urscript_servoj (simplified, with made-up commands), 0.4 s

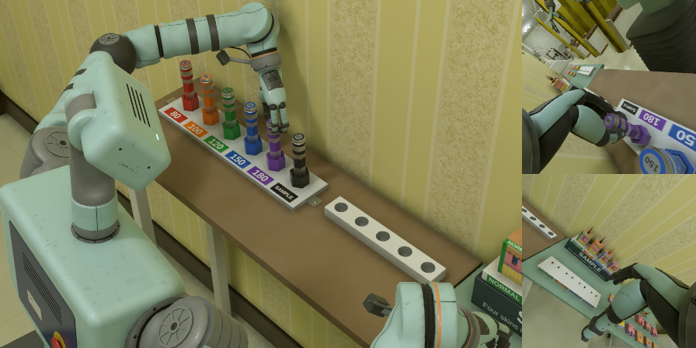R joints 128 134 -83 118 139 -106 46, 317 -471 329, 0 0 -100, 100 0 0, 81, tips 13 -10 103, 18 89 104, 3 90 105. L joints 79 67 -64 72 159 -101 -49, 538 267 122, -1 -1 -100, 20 98 -1, 21, tips 15 -22 105, 20 -57 105, 4 -54 105. Torso joints 225. Base. Camera -212 -875 1237, 39 63 -67, 82 -57 -5
right: servoj([2.2392, 2.3473, -1.4461, 2.0556, 2.4272, -1.8557, 0.8090])
right: rq_move(0)
right: set_thumb([0.013, -0.010, 0.103])
right: set_index([0.018, 0.089, 0.104])
right: set_middle([0.003, 0.090, 0.105])
left: servoj([1.3870, 1.1621, -1.1170, 1.2632, 2.7731, -1.7611, -0.8604])
left: rq_move(188)
left: set_thumb([0.015, -0.022, 0.105])
left: set_index([0.020, -0.057, 0.105])
left: set_middle([0.004, -0.054, 0.105])
set_torso([0.225])
set_base([0.000, 0.000, 0.0000])

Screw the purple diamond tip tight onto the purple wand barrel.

right: servoj([2.2390, 2.3460, -1.4471, 2.0548, 2.4263, -1.8548, 0.8089])
left: servoj([1.3971, 1.1611, -1.1185, 1.2552, 2.7857, -1.7821, -0.8549])
left: rq_move(142)
left: set_thumb([0.014, -0.013, 0.105])
left: set_index([0.020, -0.067, 0.105])
left: set_middle([0.004, -0.066, 0.105])
set_base([0.000, 0.000, -0.0001])
